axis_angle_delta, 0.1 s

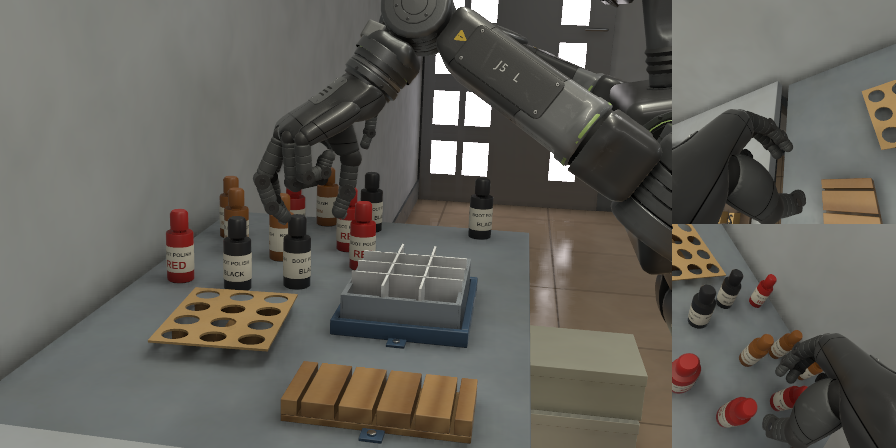R 560 -71 991, 0 0 -100, 87 50 0, 44, tips 15 17 124, 23 76 125, 6 76 125, -10 40 66, -21 39 60. L 483 524 1025, 0 0 -100, -91 -42 0, 44, tips 15 -17 124, 24 -77 126, 6 -77 125, -10 -40 66, -21 -39 59. Base. Camera 282 1369 1243, 19 -95 -26, -98 -21 2

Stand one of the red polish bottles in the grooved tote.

right position: -0.1 -0.1 0.0; rotation: 0.60 -0.77 -0.21 0.1; gripper: 4.4; thumb: 0.0 0.0 0.0; index: 0.0 0.0 0.0; middle: 0.0 0.0 0.0; ring: 0.0 0.0 0.0; little: 0.0 -0.1 0.0
left position: -0.1 -0.1 0.1; rotation: 0.49 -0.86 0.12 0.2; gripper: 4.4; thumb: 0.0 0.0 0.0; ring: 0.0 0.0 0.0; little: 0.0 0.0 0.0
